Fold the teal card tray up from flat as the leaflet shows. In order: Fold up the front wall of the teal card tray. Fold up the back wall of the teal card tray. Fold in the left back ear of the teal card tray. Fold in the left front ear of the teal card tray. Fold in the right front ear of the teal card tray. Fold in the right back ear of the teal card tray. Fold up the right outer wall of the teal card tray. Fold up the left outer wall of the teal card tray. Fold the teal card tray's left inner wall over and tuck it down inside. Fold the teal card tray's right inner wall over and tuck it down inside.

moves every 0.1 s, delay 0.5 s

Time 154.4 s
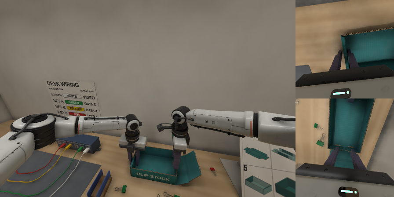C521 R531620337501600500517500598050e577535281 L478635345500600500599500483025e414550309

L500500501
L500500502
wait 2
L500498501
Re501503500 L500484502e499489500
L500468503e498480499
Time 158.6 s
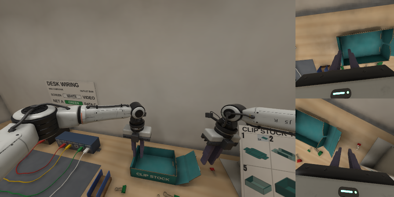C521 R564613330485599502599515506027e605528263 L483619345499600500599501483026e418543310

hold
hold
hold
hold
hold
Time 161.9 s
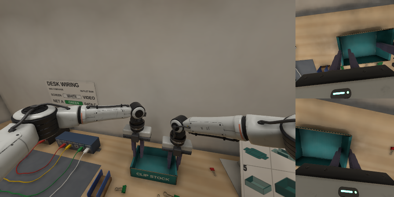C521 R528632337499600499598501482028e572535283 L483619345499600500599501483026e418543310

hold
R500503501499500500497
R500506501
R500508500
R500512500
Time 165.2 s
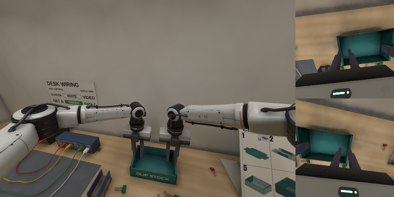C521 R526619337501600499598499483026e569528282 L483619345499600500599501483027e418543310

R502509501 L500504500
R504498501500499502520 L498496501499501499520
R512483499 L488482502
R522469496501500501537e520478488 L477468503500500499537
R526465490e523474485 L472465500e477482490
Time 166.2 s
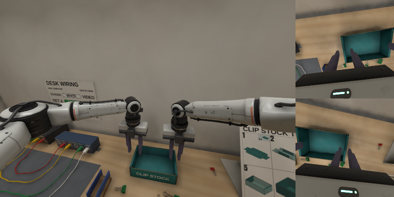C521 R531611336500600500599500483032e573523279 L478611345500600500598500482056e412540308

R502499499
L500500500500500500505
L500501499500500500500
hold
L500501500500500500497
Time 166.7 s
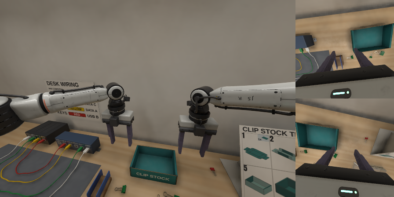C521 R543597329500600501599500483080e586513269 L463597343501600501598499482078e400534302

hold
hold
hold
hold
hold
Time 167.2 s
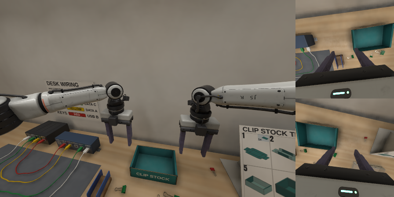C521 R544596329500600500599500483080e586513269 L463596343500600500598500482083e400534302

R500500499
hold
hold
hold
hold
hold
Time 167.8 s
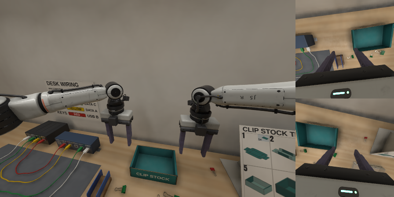C521 R544597329500600500599500483080e586513269 L463596343500600500598500482080e400534302

hold
hold
hold
hold
hold
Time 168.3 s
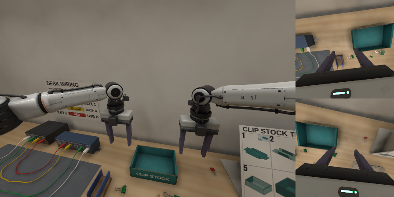C521 R544597328500600500599500483080e586513269 L463596343500600500598500482080e400534302

hold
hold
hold
hold
hold
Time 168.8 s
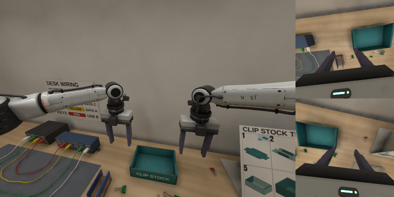C521 R544597328500600500599500483080e586513269 L463596343500600500598500482080e400534302

done
